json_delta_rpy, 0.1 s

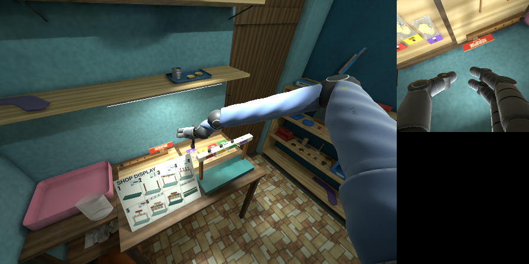R 887 -71 310, 73 29 -62, -6 93 36, 26, tips 0 -25 177, 15 24 179, -15 23 178. Base. Head -11 37. Camera 143 -23 907, 78 -14 -61, -18 -98 0

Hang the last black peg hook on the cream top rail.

{"arm": {"position": {"x": 7.1, "y": 25.8, "z": -8.7}, "rotation": {"roll": -0.3, "pitch": -0.1, "yaw": 0.0}}}
